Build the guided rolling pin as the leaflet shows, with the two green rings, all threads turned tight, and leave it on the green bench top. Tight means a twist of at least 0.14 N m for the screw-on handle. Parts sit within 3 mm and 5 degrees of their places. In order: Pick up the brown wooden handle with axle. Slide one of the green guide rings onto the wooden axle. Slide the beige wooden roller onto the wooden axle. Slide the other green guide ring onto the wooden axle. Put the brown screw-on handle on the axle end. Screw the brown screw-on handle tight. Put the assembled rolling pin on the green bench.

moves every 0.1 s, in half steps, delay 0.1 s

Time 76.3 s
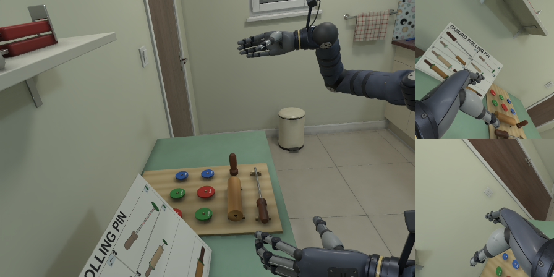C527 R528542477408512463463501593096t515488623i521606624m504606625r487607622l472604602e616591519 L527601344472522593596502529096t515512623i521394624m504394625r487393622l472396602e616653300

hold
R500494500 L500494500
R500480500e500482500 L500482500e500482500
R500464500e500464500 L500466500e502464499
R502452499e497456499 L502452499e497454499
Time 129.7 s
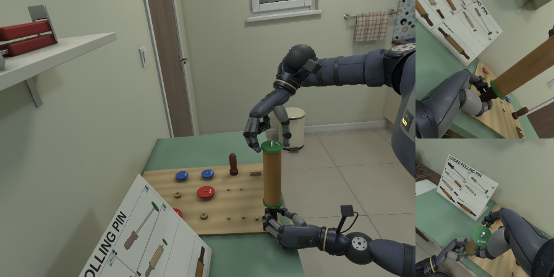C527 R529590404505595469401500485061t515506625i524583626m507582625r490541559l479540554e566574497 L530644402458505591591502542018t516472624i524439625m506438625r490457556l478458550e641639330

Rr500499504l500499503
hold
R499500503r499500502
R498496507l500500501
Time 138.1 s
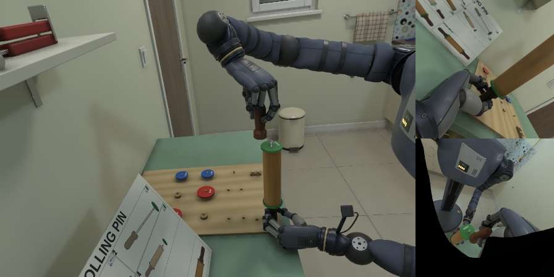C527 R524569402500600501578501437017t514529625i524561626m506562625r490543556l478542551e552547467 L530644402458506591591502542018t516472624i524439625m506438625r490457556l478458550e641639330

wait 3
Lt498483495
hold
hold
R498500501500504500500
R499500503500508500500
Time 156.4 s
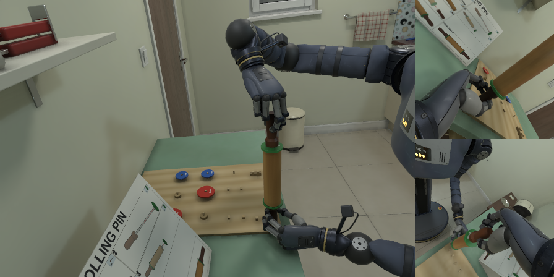C527 R530575403500600500539500408021t515528625i524565626m506565625r490541566l478540559e557556485 L530644402458505591591502542018t516472624i524439625m507438625r490457556l478458550e641639330

Rt500503499i499498499m500499499
Rt500509498i499496499m500498499r500500499l501500499
Rt501513496i499494498m500497498r500500497l501500497
Rt501512497
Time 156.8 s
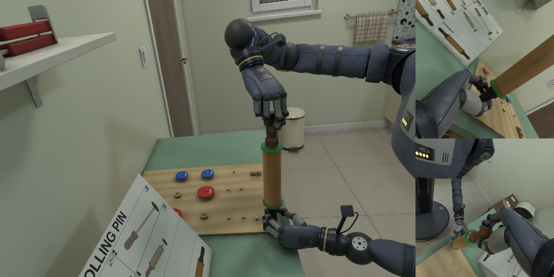C527 R530575403500600500540500408019t515528625i524563626m506563625r490541566l479540559e557555484 L530644402458506591591502542018t516472624i524439625m507438625r490457556l478458550e641639331

Ri499494498m500495498r500500497
Ri499493498r500500497l500500498
R500500500500516500500t500512497l500500498
R500500500500540500500r500500497l500500498
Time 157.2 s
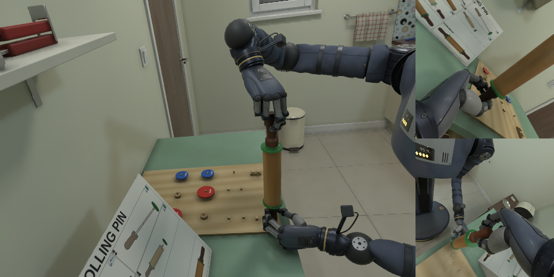C527 R530575403500600500540500408018t515529624i524563625m506563625r490540562l479540556e557555484 L530644402458506591591502542018t516472624i524439625m507438625r490457556l478458550e641639331

R499500503500568500500t501512497m500495498r500500497l500501498e531478548
R499500503500594500500t503512497l500501498
R501500502500602500500t504514497m500494498r500501498l500501498
R502500499498600501500t504515496i498493498m500493498l500501498e540436532
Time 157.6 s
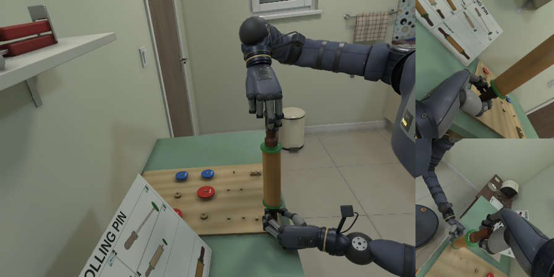C527 R530575403500600501493501400018t514529624i524562625m506563625r490540559l479540553e563551493 L530644402458506591591502542018t516472624i524438625m507438625r490457556l478458550e641639330

R499500498499598503500r499501498
R499500498500596500500l500501499
R499500498500596500500r499501499
R497500499500600500500e497430452
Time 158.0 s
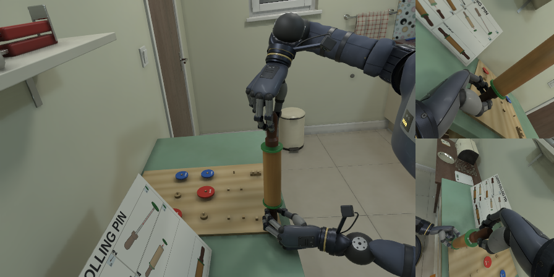C527 R530575403500600501428500431017t515530624i524562625m506562625r490541557l478542551e569538497 L530644402458506591591502542018t516472624i524438625m507438625r490457556l478458550e641639330

R499500498498604501500
R499500498500608500500
R499500498500612500500e484432397 Lt498484495m499510496
R497500499502612499500e490436390
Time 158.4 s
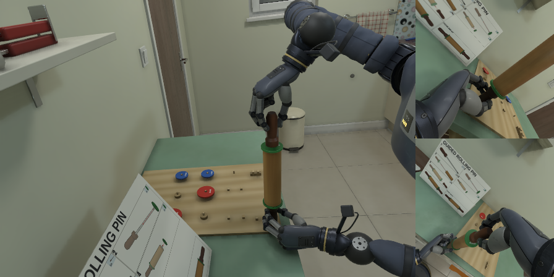C527 R530575403500600500401500490017t515530624i524562625m506562625r490542556l478542551e567524483 L530644402458506591591502542018t516472624i524438625m507438625r490457556l478458550e641640329

R500500500502608499500
R502500499502588499500e493472415
R500500500502564499500t503511497i499494498m499495498r500501500e506468433
R500500500500536500500t501504499i500498499m500498499
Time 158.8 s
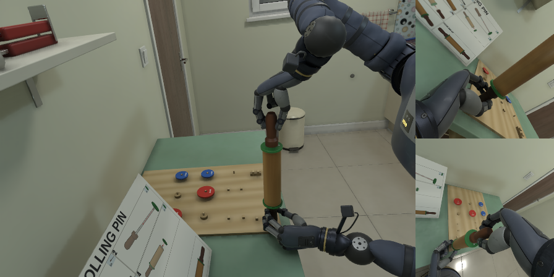C527 R530575403499600500428499569017t515530624i524562626m506562626r490542556l478542551e566514463 L530644402458505591591502542018t516472624i524438625m506438625r490457556l478458550e641639330

R502500499500514500500t500499500i500501500m500501500r500499500
Rt500498500i500502500m501502500r500499500
R498500501499496498500t500497500i500503500m500503500
R497500499499476498500t500496500i500504500m500504500
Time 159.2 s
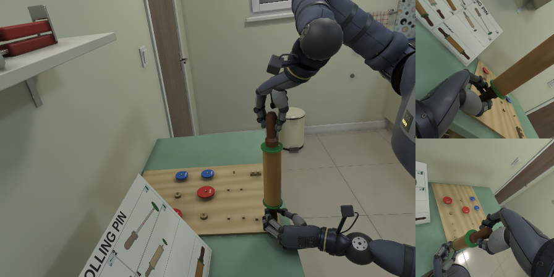C527 R530575403499600500440499580021t515528624i524564626m506564626r490542556l478542551e567511458 L530644402458506591591502542018t516472624i524438625m506438625r490457556l478458550e641639330

R500500500502452499500t500496500i500505500m500506500r500500503l501498502
R501500502500422500500t500498500m500504500r500499504l500499503e513506566
R501500502499400498500r500499507l501498506
R501500502499392498500l500499504
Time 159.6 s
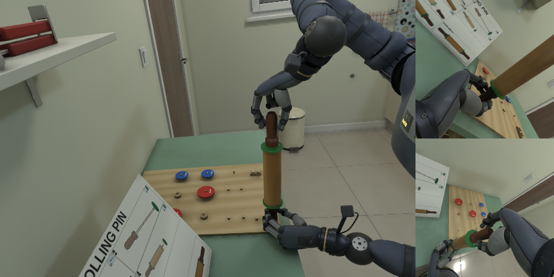C527 R530575403500600501416499555030t514524624i524569625m506570626r490541559l478541553e568512466 L530644402458505591591502542018t516472624i524438625m506438625r490457556l478458550e641639330

R498500501500390500500r500500504e519552604
R498500501500392500500r500500502l500500502
R500500500500394500500r500500502l501499502
R500500500497398499500l500500502e508568565
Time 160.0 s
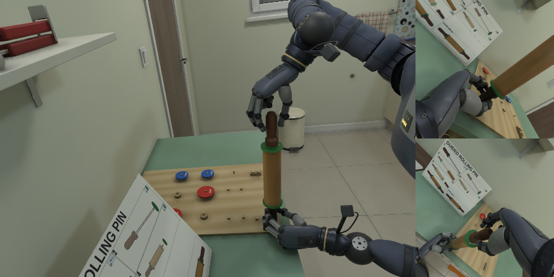C527 R530575403500600502403500477031t514524624i524570625m506570626r490540565l478540557e571522487 L530644402458506591591502542018t516472624i524438625m506438625r490457556l478458550e641640329

R498502501497404499500l500500501
R497500499497406499500e481584524
R497500499499404498500e460614501
R496502501499398498500e450614476
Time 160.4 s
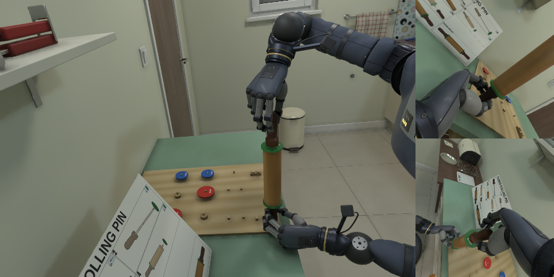C527 R530575403500600501443501418031t514524624i524570625m506570626r490540566l478539559e570538497 L530644402458506591591502542018t516472624i524438625m506438625r490457556l478458550e641639330

R496502501499394498500
R500500500500398500500t501505500i499494500m500494500
R501500497500418500500
R499500498500444500500t500505500i500494500m500494500
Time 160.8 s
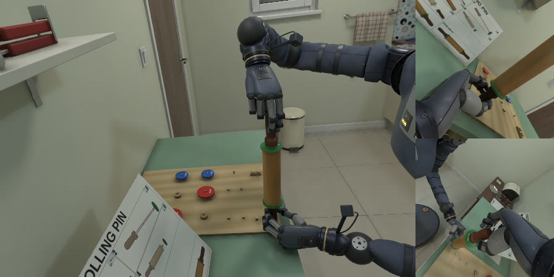C527 R530575403500600500507500400031t514524624i524570626m506570626r490540566l478539559e560556489 L530644402458506591591502542018t516472624i524439625m506438625r490457556l478458550e641639330

R500500500500474500500t500505500i500494500m500494500
R500500500t500499500i500499500m500494500
Rt500503499i500498499m500498499
Rt501510497i499496498m500498497r500500498l501500499
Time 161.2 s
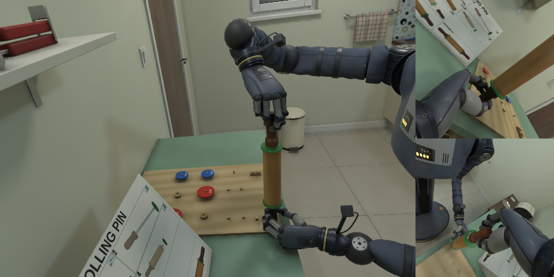C527 R530575403500600500540500409020t515527625i524563626m506562626r490540566l478539559e557557484 L530644402458506591591502542018t516472624i524438625m506438625r490457556l478458550e641639330

Rt501513497i499495499m500498498r500500497l501501497
Ri499495499m500496498
Rr500500497l501500498
Rt500509497i499494498r500500497l500500498
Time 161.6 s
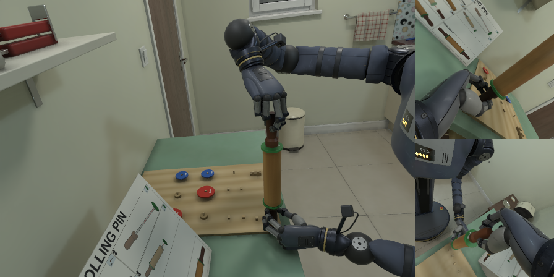C527 R530575403500600500540500408019t516529624i524563626m507563625r490540564l479540557e557557484 L530644402458506591591502542018t516472624i524439625m506438625r490457556l478458550e641639330

R500500500500508500500t500510497m499495498l500500498
R500500500500530500500r500500497l500500498
R498500501500556500500l500501498
R499500503501584502500t502511497r500501497l500501498
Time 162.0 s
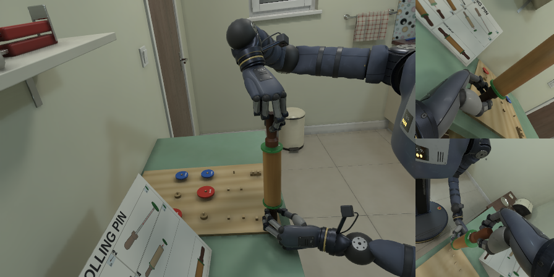C527 R530575403500600500535500406018t515529624i524562625m506563625r490540561l479540554e558557486 L530644402458506591591502542018t516472624i524439625m506438625r490457556l478458550e641639330

R501500502501602502500l500501498e540464553 Lt499484496i499509497
R502500499498604501500t503513497i499494498m500494498r500501498l500501498
R499500498498602501500t503514496i499493498
R499500498500600500500r500501499e519434504
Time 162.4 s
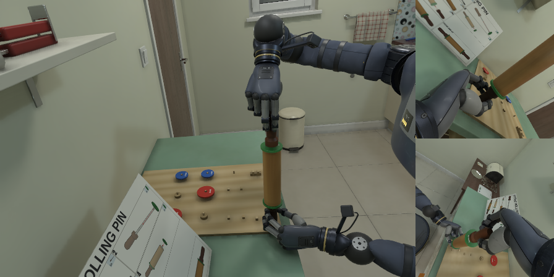C527 R530575403499600501472501404018t514529624i524562625m506562625r490541558l478541552e565550496 L530644402458506591591502542018t516472624i525439625m506438625r490457556l478458550e641639330

R499500498500600500500t504514496
R499500498498604501500r500501499
R499500498498610501500
R499500498500612500500
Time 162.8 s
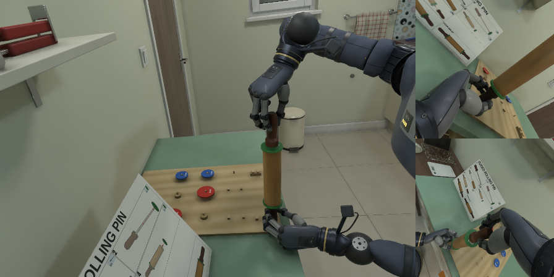C527 R530575403500600501409500458018t514529624i524562625m506562625r490542556l478542551e567537493 L530644402458506591591502542018t516472624i525439625m506438625r490457556l478458550e641640329

R499500498500612500500e476440404
R499500498502610499500e491426398 L500504500
R500500500502608499500e510414391
R502500499502592499500e519424405
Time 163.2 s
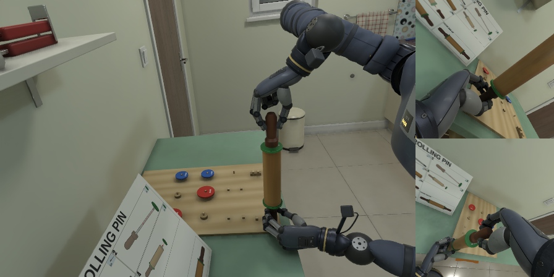C527 R530575403499600499404499529017t515529624i524562625m506562625r490542556l478542551e563523474 L530644402458506591591502542018t516472624i525439625m506438625r490457556l478458550e641639330

R502498499502568499500t502511497i499494498m500495498e516452430
R500498500499538498500t501504499i499498499m500498499
R499500503499514498500t500499500i500501500m500501500
Rt500498500i500502500m500502500
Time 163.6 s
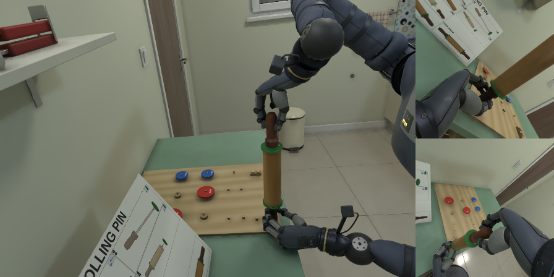C527 R530575403499600501438499578018t514529624i524562625m506562625r490542556l478542551e566512459 L530644402458505591591502542018t516472624i525439625m506438625r490457556l478458550e641639330

R500500500500498500500t500497500i500503500m500503500
R499500498500480500500t501496500i500504500m500504500
R499500498500456500500t501496500i500505500m500505500r500498503l500499501
R501500502500426500500t501498500r500498506l501498505
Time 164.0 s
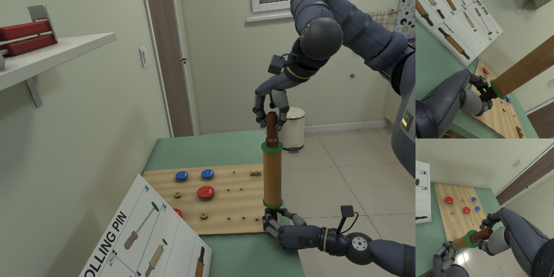C527 R530575403499600500435499576025t514525624i524566625m506566625r490542556l478542551e566512460 L530644402458506591591502542018t516472624i525439625m506438625r490457556l478458550e641639330

R501500504499402498500l500498504e515520589
R501500502499392498500l501498504
R500500500500390500500r500500502l501498503
R498500501500390500500r500500502e520560595
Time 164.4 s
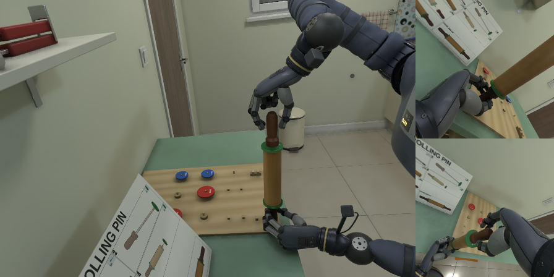C527 R530575403500600500402500520031t515523624i524569625m506570625r490540562l478539555e568517477 L530644402458506591591502542018t516472624i525439625m506438625r490457556l478458550e641639330

R498500501500392500500r500500502l500500502
R500500500498398501500r500500502
R498500501497402499500r500500502
R498500501499402498500r500500502l500501501e483580524
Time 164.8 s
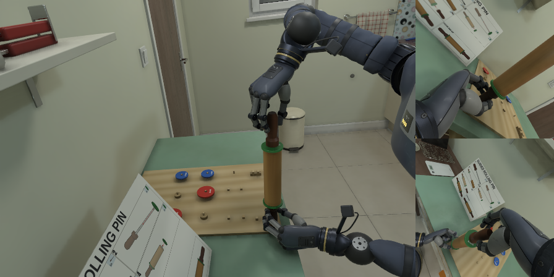C527 R530575403500600502413501451031t515523624i524569625m506570625r490540564l479538558e571531495 L530644402458506591591502542018t516472624i525439625m506438625r490457556l478458550e641640329

R497500499499402498500e463602499
R497502499499398498500
R498502501499394498500 Lt498483495m499509497
R500500500500398500500t500504500i500495500m500495500
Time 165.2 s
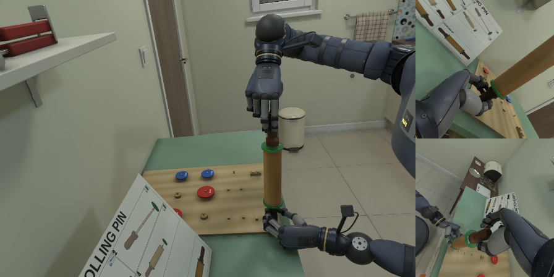C527 R530575403500600501478501402031t515523624i524570625m506570625r490540566l479539559e565549495 L530644402458506591591502542018t516472624i525439625m506438625r490457556l478458550e641639330

R499500498500418500500
R499500498500446500500t500504500i500495500m500495500
R500500500500474500500t500503500i500495500m500495500
Rt500503500i500495500m500495500
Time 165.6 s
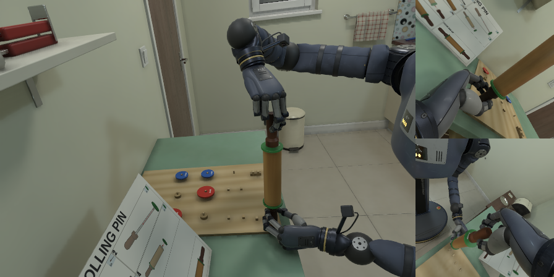C527 R530575403499600500537500407023t515527624i524565625m506565625r490540566l479539559e558556485 L530644402458506591591502542018t516472624i525439625m506438625r490457556l478458550e641639330

Rt500499500i499500500m500495500
Rt500502500i499498500m500499500
Rt500508498i499496498m500498498r500500499
Rt501512497i499494498m500497498r500500497l501500497
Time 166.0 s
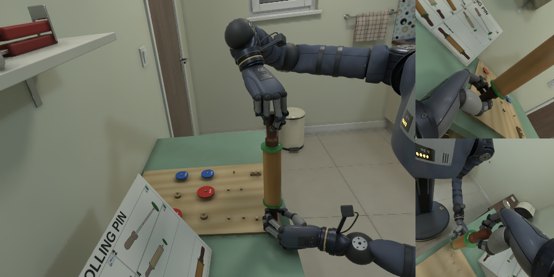C527 R530575403499600500540500409021t515526625i524563626m506561626r490540566l479539559e557556484 L530644402458506591591502542018t516472624i525439625m506438625r490457556l478458550e641639330

Rm500496498
Ri499494499r500500497
R498500501500508500500t501511497m500495498r500500497l500500498
R498500501500530500500i499493498l500500498
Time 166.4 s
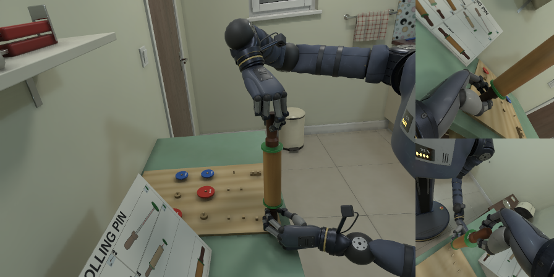C527 R530575403499600500540500408018t515528624i524562626m506561625r491540563l479539556e557556484 L530644402458506591591502542018t516472624i525439625m506438625r490457556l478458550e641639330

R500500500500556500500r500500497l500501498e527484543
R501500502500584500500r500500497l501501498 Le505498509
R501500502500600500500t503513497m500494498l500501498
R500500500498602501500t503514497i499493498r499501498l500501498e541446540
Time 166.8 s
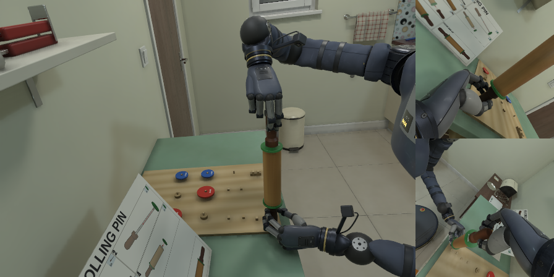C527 R530575403500600501491501400018t514528624i524562625m506561625r491540559l479540553e562552492 L530644402458506591591502542018t516472624i525439625m506438625r490457556l478458550e641639330

R499500498499598503500t503515496r499501498
R499500498500596500500l500501499
R499500498500596500500m499493497r500501499l500501499
R500500500498600501500e500430461
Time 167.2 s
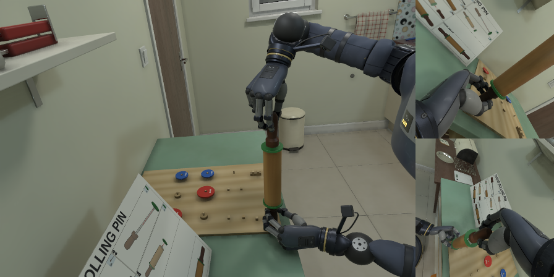C527 R530575403500600501433501426018t514528624i524562625m507561625r490541557l479541552e569540497 L530644402458506591591502542018t516472624i525439625m506438626r490457556l478458550e641639330

R500500500498604501500
R499500498500606500500t504514496r500501499
R499500496502608499500e483428401
R499500498502612499500e488432391
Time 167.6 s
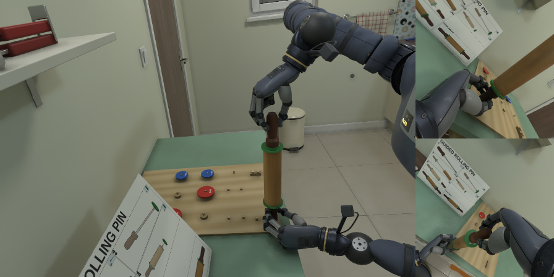C527 R530575403500600500400500502017t514529624i524562625m506561625r490542556l478542551e567526486 L530644402458506591591502542018t516472624i525439625m506438626r490457556l478458550e641639330

R500500500502612499500
R500500500502598499500e493462404
R499500498502574499500m500494498r500501500e507462422
R500500500502546499500t501506499i499496499m500497499
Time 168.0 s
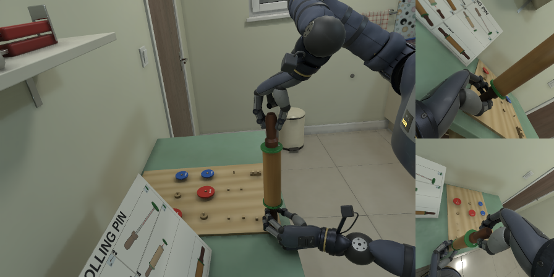C527 R530575403500600500429499570017t515529624i524562626m506561625r490542556l478542551e565515465 L530644402458506591591502542018t516472624i525439625m506438626r490457556l478458550e641639330

R502500499500520500500t500499500i500501500m500501500r500499500
R500500500500506500500t500498500i500502500m500502500r500499500
Rt501498500i500503500m500503500
R498500501500486500500t501497500i500504500m500503500
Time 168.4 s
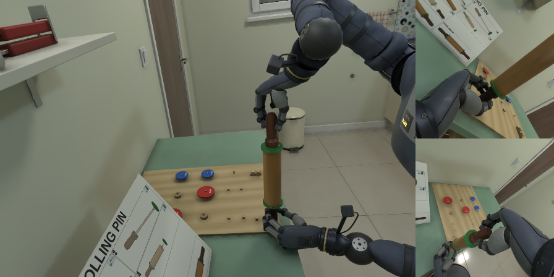C527 R530575403499600501440499580021t514526624i524564626m506563625r490542556l478542551e566512458 L530644402458506591591502542018t516472624i525439625m506438626r490457556l478458550e641639330

R500500500499462498500t500496500i500506500m500507500r500499502l500499502
R501500502499434498500t500498500r500499504l501498503e511504556
R501502502500408500500m500504500l501498505
R501500502500394500500r500499506l500499504
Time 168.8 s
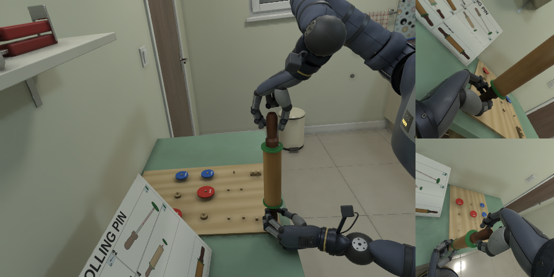C527 R530575403500600500421500561030t515523624i524569626m506569625r490541558l478541553e567513465 L530644402458505591591502542018t516472624i525439625m506438626r490457556l478458550e641639330

R500500500500390500500e517546605
R498500501500390500500r500500504l500500502
R498500501499392498500r500500502
R498500501499398498500r500500502l500500502
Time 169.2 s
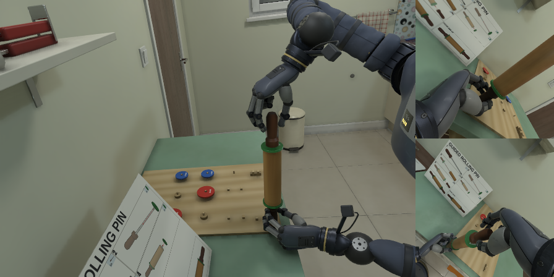C527 R530575403500600501403500475031t515523624i524570626m506570625r490540565l478540557e570522486 L530644402458506591591502542018t516472624i525439625m506438626r490457556l478458550e641639330

R498500501498404501500e506564549
R498500501498406501500
R497500499499404498500e469598510
R497500499499400498500e454608486
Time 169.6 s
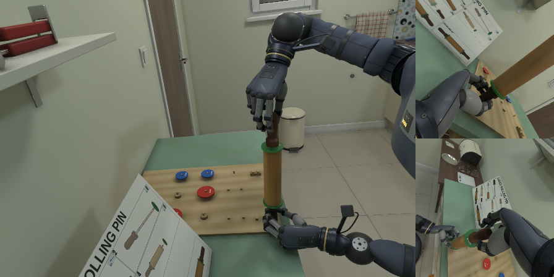C527 R530575403499600501445500417031t515523624i524570626m506570625r490540566l478540559e571536497 L530644402458506591591502542018t516472624i525439625m506438626r490457556l478458550e641640330

R498504501499396498500
R498502501499394498500t500503500i500496500m500497500
R501500497499410498500t500505500i500494500m500495500
R501500497500432500500i500494500m500495500
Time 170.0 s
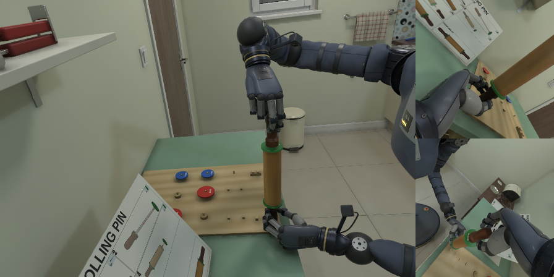C527 R530575403500600500518500402028t515525624i524568626m506569625r490540566l478540559e561554491 L530644402458506591591502542018t516472624i525439625m506438626r490457556l478458550e641639330

R500500500502462499500t500504500i499494500m500495500
Rt500504500i499494500m500495500
R498500501500498500500t500499500i500498499m500495500
Rt500501500i500497499m500499500
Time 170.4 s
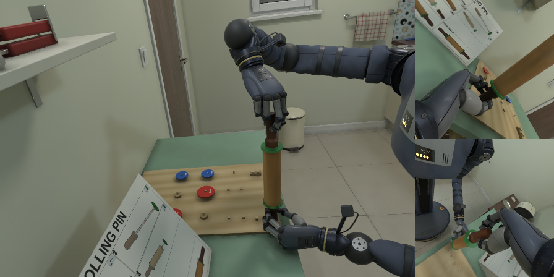C527 R530575403500600500540500409020t515527625i524563626m506563626r490540566l478540559e557556484 L530644402458506591591502542018t516472624i525439625m506438626r490457556l478458550e641639330

Rt500507498i499495498m500498498r500500499l501500500 Lt497483495i497509497m500509496
Rt501514497i499493499m500497498r500500497l501500498
Rt501517495i499492497m500494497
R500500500r500500497l501500497
R500500500500502500500i498491497r500500497
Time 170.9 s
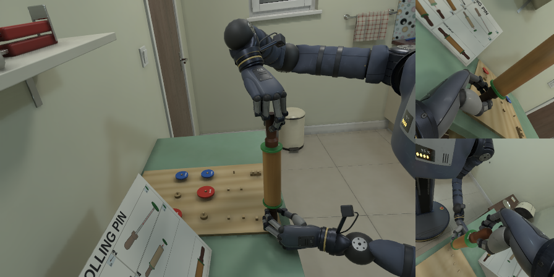C527 R530575403500600500541500409018t515529624i524562626m506562625r490540564l479540557e557556484 L530644402458506591591502542018t516472624i523439625m506438625r490457556l478458550e641640330

R500500500500522500500l500500498e512490521
R500500500500546500500r500500497l500500498
R501500502501574502500
R501500502501596502500t503515496m500493498r500500497l500501498
